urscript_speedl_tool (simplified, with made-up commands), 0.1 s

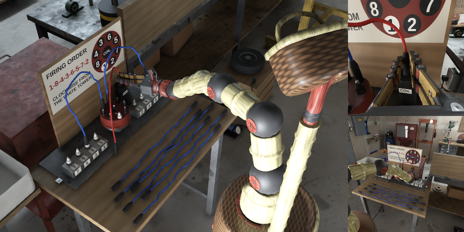R -250 1262 1528, -91 9 40, 40 1 92, 16. Base. Camera 1440, 0 70 71, 100 0 0

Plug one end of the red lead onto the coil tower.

speedl(in_tool([0.005, -0.001, -0.006, 0.00, 0.00, 0.00]), a=5)
rq_move(195)
set_base([0.000, 0.000, 0.00])
